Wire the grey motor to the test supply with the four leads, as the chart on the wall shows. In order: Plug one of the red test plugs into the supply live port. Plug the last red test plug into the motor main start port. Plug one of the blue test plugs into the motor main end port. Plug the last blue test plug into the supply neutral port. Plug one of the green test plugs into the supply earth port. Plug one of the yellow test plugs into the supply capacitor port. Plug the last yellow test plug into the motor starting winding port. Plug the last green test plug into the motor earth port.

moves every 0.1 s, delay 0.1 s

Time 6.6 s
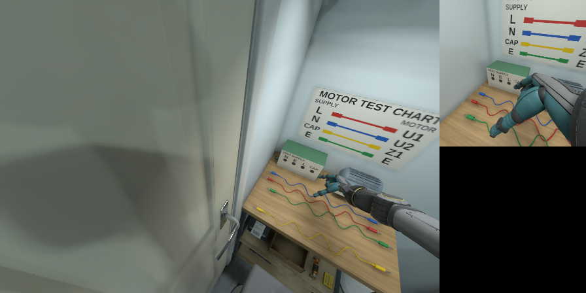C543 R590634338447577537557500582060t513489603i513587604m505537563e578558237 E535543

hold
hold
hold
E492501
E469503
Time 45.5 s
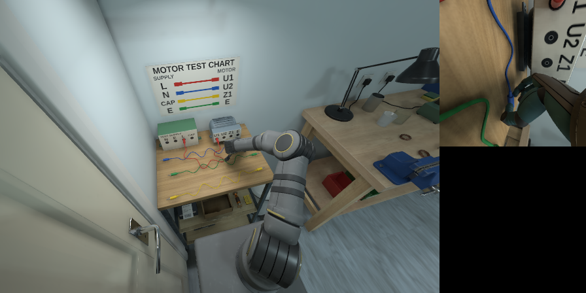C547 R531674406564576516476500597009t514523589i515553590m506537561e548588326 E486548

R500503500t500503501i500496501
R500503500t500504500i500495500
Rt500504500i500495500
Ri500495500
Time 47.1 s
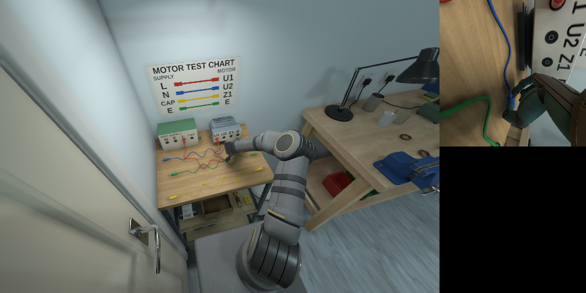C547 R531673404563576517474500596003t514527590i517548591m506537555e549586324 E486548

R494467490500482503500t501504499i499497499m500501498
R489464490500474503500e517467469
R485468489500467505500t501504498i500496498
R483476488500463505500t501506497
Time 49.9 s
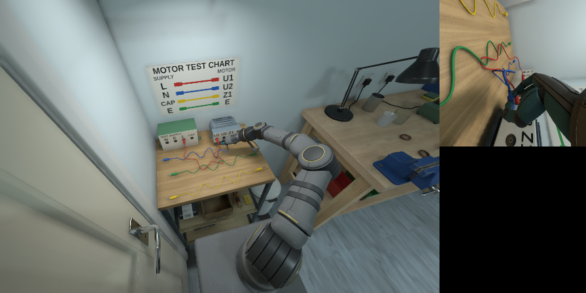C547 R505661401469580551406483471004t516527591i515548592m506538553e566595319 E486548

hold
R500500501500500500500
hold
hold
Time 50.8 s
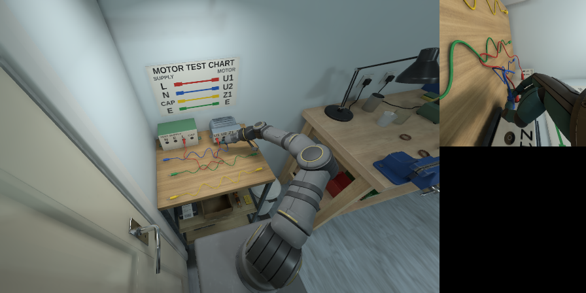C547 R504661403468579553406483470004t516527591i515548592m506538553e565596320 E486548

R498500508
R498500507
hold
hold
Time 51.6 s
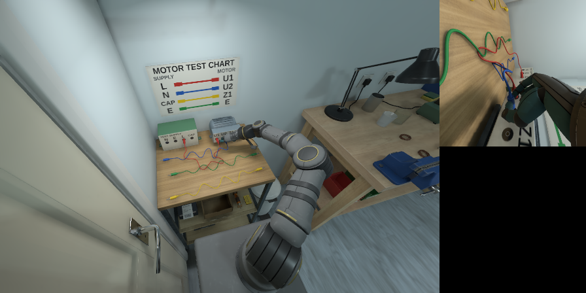C547 R504661405468578553407482469004t515527590i515548592m506538553e564598322 E486548

R500500502t501510496i502491495
R499500505
R498500507
R498500508
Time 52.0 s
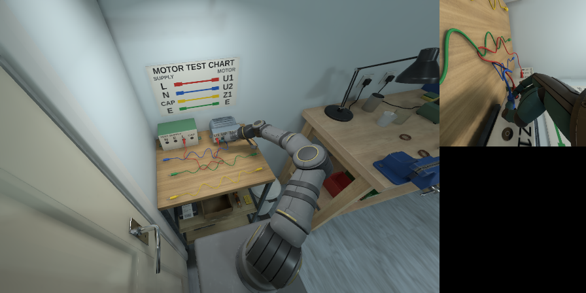C547 R503661406468578553407482469003t516527590i516548592m506538553e563598322 E486548

R498500507t500505498i500495498
R499500504t499500500i499500500
Rt500499500i500501500
Rt499498500i500502500
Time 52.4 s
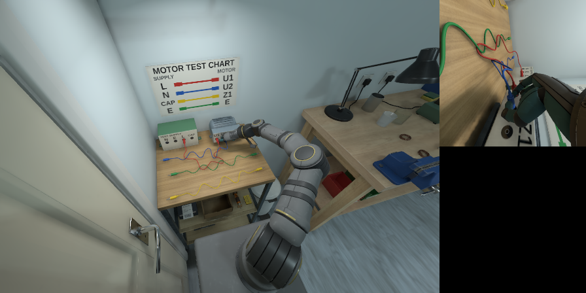C547 R503661407468578553407482469004t516527590i516548592m506538553e562599323 E486548

Rt499497500i500502500
Rt500497500i500503500
hold
Rt500501500i500503500m500499503
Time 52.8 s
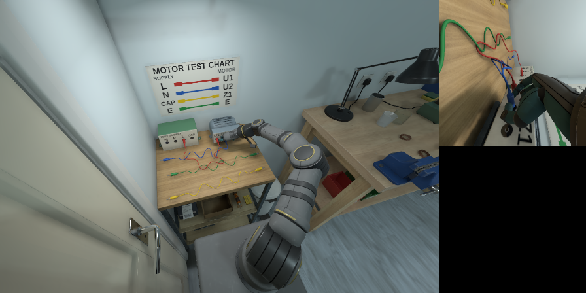C547 R503661407468578553406483469009t516524590i516551592m506538553e562599323 E486548

Ri499502500m500499506
Rt499502500m500498506
Rt499501500m500500505
Rm500500504
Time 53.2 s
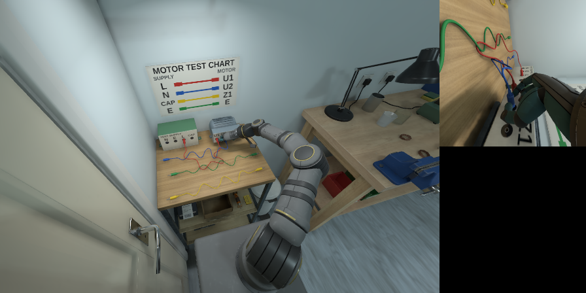C547 R503661407468578553406482469008t515525590i515554592m506536559e562599323 E486548

hold
hold
R502500493
R504500487
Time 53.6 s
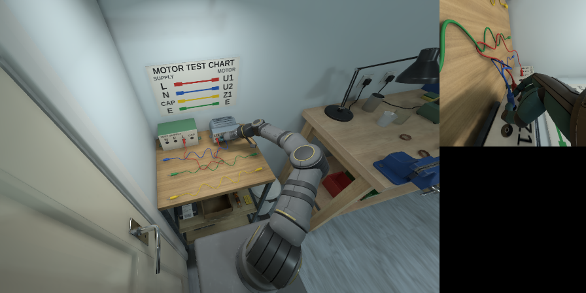C547 R503661407468578553406482469008t515525590i515554592m506536562e563599323 E486548

R507500484
R508500485
R509501491
R509501497
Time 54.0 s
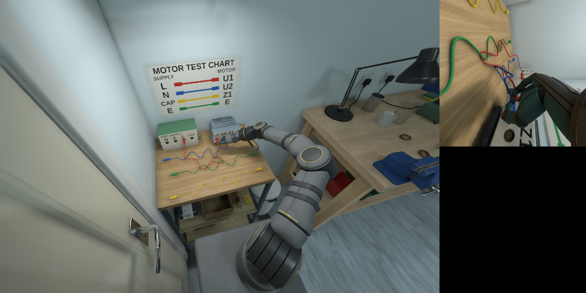C547 R505661402468578554406483469008t515525590i515554592m506536562e566596319 E486548

R506501502
R503501504
R499500505
R498500507
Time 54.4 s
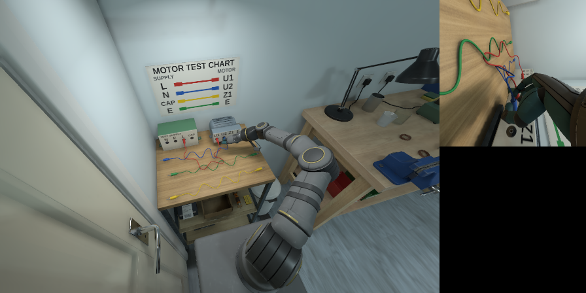C547 R507661403468578553407482469008t515525590i515554592m506536562e566597319 E486548

R498500508
R498500510
R498500511
R498500512t500502500i499498501
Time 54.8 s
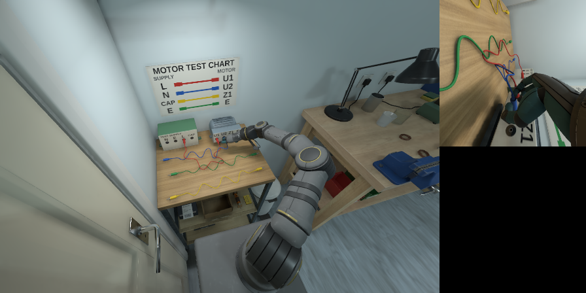C547 R506661405467578553407482468007t515525590i516553590m506536562e565598322 E486548

R498500511t500504500i499497502
R498500511t500504500i499497502
R497501506t500503500i500497502
R497500506t500503500i500497502
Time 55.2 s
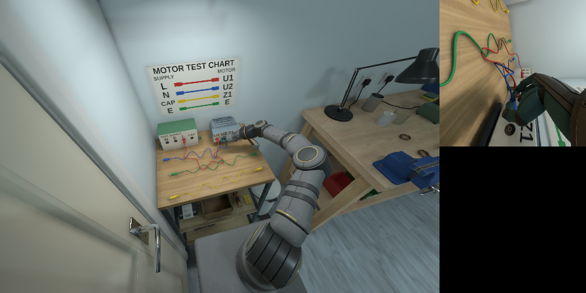C547 R505661406467578553407482468002t515529591i516549590m506536562e564599323 E486548

R495500504
R495500503t500503500i500498502
R496500503t500504500i499498502
R497500504t500499499i500498502
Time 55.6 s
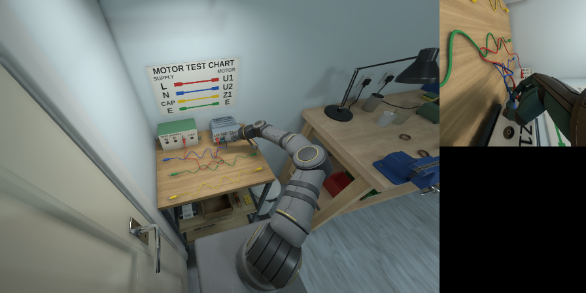C547 R504661405468578553407482469000t515530591i516546590m506536562e564598322 E486548

Rt500499499i500497502
hold
Ri500498501
Ri500498501
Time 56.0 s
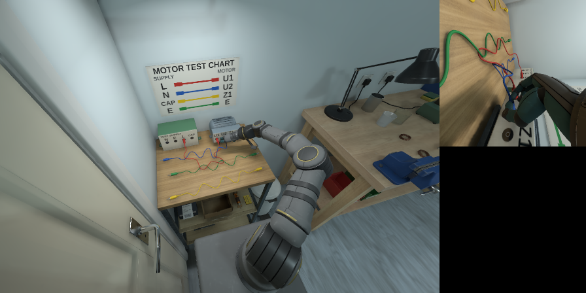C547 R504661405467578553407482469000t515527591i517542590m506536562e564598322 E486548

R500501504i500498501
R501501502
R501501500i500497500
R502501499t499503499i499501501
Rt500502499i500502501
R501501499t500499499i499507501
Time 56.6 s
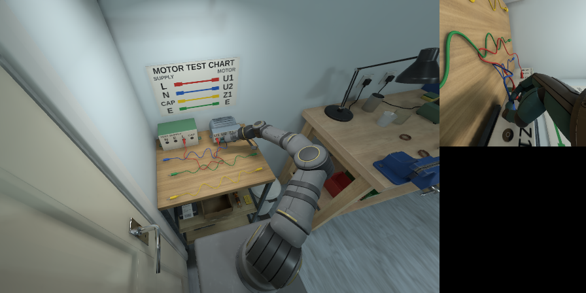C547 R504661404468578553406482469000t514527591i516542591m506536562e565597321 E486548

Rt500495500i498512500
Rt500494500i498512500
Ri499509500
hold
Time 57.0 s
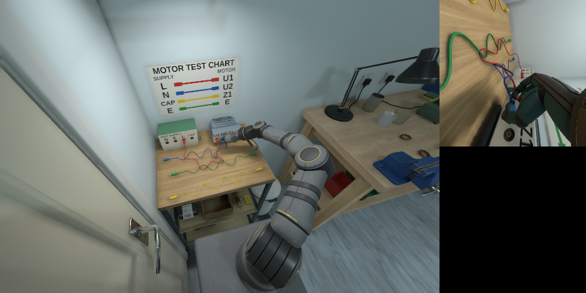C547 R504661404468578553406483469010t514523591i515554591m506536562e565597321 E486548

hold
hold
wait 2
R501499498
R502497496
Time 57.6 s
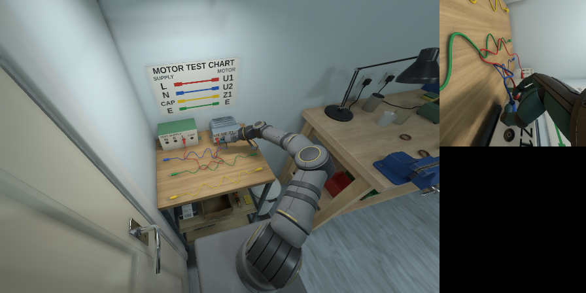C547 R504661404468578553406482469012t514522591i515557592m506536562e565597321 E486548

R504492492499501500500
R505486487496503501500
R503479481492507503500
R499475477488511505500
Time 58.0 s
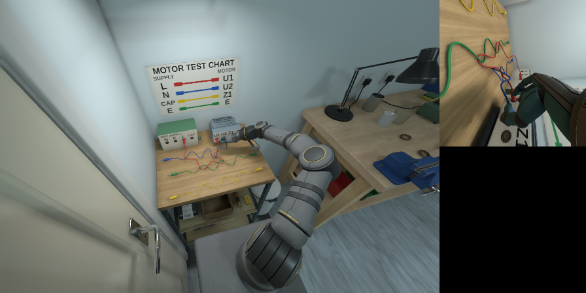C547 R505658400469580552406480473012t514522591i515557592m506536562e567593317 E486548

R489476475483515507500
R479481476479519509500
R466487477475522511500
R458492479474523511500
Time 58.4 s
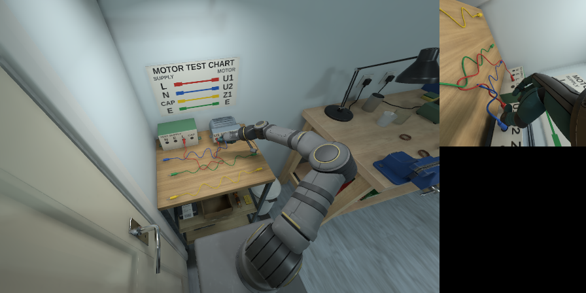C547 R500651392470587540405468498012t514522591i515557592m506536562e568584312 E486548

R453496480473524512500
R451498481472524512500
R450500483472525512500
R450502485472525511500
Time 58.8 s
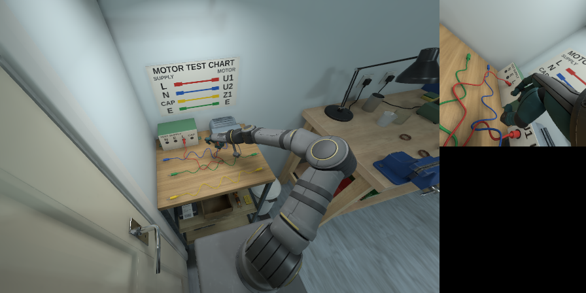C547 R484650385466592520415461535012t514522591i515557592m506536562e563580313 E486548

R448507490473525511500
R446513496473525511500
R444519502473525512500
R443523506473525512500
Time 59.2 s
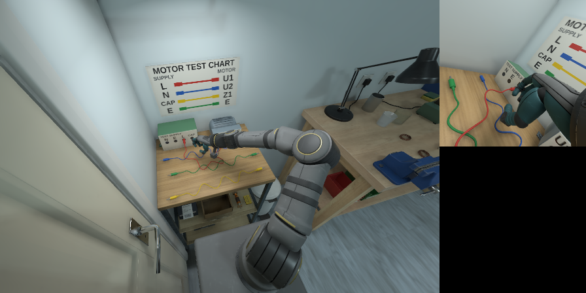C547 R466654382457591501434468568012t514522591i515557592m506536562e554581319 E486548

R442526508473525512500
R443527509473524511500
R447525509475523510500e461530523
R453522508478520509500e465529518
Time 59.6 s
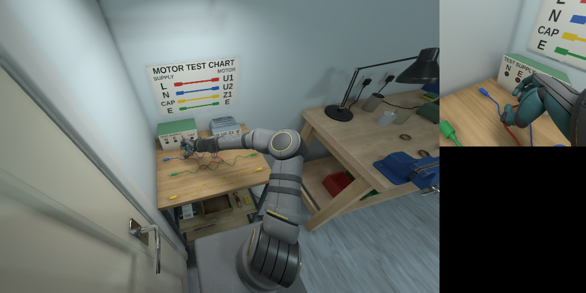C547 R447662384444582487460487591012t514522591i515557592m506536562e541589328 E486548

R465517506484516507500e475525513
R476511504489511505500e483518508
R488506503
hold
